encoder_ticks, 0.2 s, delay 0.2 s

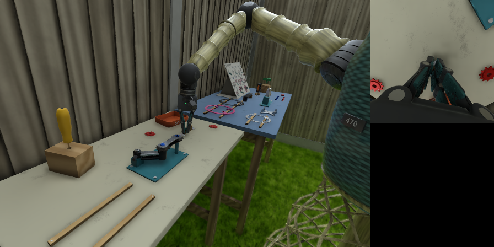R joints 135 56 24 124 -83 -57 -38, 586 -355 39, 0 0 -100, 100 -2 0, 7. Torso joints 593. Camera 609 415 369, -2 -93 -38, -100 0 6
3583,2689,2324,3454,1105,1404,1619,7,593

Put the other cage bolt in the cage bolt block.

3581,2690,2324,3453,1104,1406,1617,17,593
